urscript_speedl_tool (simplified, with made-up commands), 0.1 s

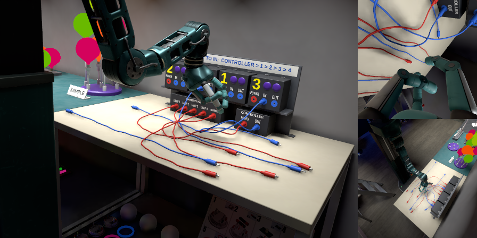R 145 247 945, 61 78 -13, 69 -61 -39, 40, tips 0 30 107, 24 14 152, -23 13 152. Base. Camera 367, 2 29 96, 100 -8 0

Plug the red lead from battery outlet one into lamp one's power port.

speedl(in_tool([-0.048, 0.034, 0.089, -0.01, -0.62, 0.34]), a=5)
rq_move(187)
set_thumb([0.000, 0.000, 0.000])
set_index([0.000, 0.000, 0.000])
set_middle([0.000, 0.000, 0.000])
set_base([0.000, 0.000, 0.00])
